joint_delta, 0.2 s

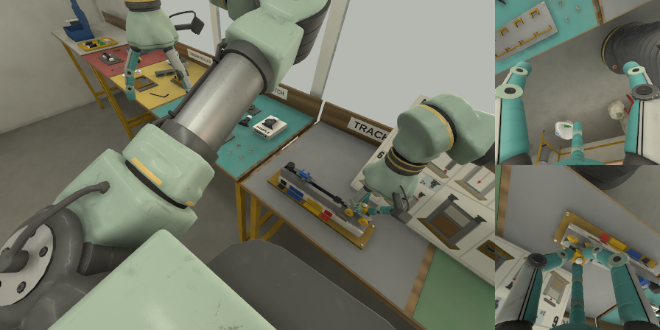R joints 94 17 -90 101 -122 109 147, 466 -20 903, 1 1 -100, 14 99 2, 17, tips 0 -15 146, 16 8 147, -15 8 147. L joints 112 -6 72 104 16 130 118, 340 471 1102, 0 0 -100, 0 -100 0, 142, tips 0 82 147, 71 -41 147, -71 -41 147. Torso joints 292. Base. Camera 90 49 1326, 54 41 -73, 61 -80 0

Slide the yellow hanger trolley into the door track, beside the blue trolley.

R497499499500498499502485t500508497i487495494m514495494 B500500500
